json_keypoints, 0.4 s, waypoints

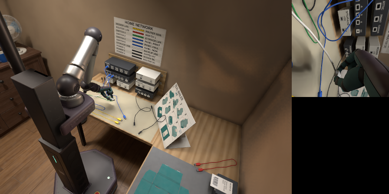R 397 -20 112, 5 -68 -73, 100 7 0, 4, tips 15 32 124, 16 58 125, 6 45 63, -10 43 56, -22 42 51. Base. Camera -411 -650 997, 71 29 -64, 45 -89 9
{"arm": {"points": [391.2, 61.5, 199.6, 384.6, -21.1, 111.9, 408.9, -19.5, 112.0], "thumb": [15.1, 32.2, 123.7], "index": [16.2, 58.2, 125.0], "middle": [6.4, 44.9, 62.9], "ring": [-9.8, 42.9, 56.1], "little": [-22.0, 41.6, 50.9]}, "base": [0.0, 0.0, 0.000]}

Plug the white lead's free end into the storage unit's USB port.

{"arm": {"points": [433.1, 53.7, 240.2, 388.4, -15.7, 152.6, 406.4, -24.5, 152.6], "thumb": [16.0, 42.6, 120.8], "index": [17.8, 47.4, 121.2], "middle": [6.3, 44.6, 63.5], "ring": [-9.7, 42.2, 56.6], "little": [-21.4, 41.6, 51.4]}}
